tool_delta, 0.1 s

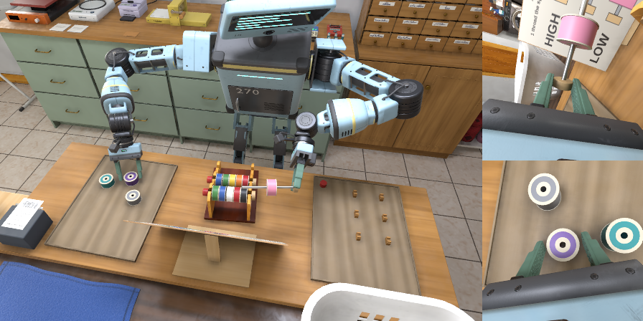R -425 918 782, 8 86 -50, -98 -1 -18, 62. L 164 751 599, -23 39 -89, -3 91 41, 30. Base. Camera 955, 0 73 68, 100 0 0

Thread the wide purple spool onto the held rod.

R496500506 L500500500500500500470 B500500500
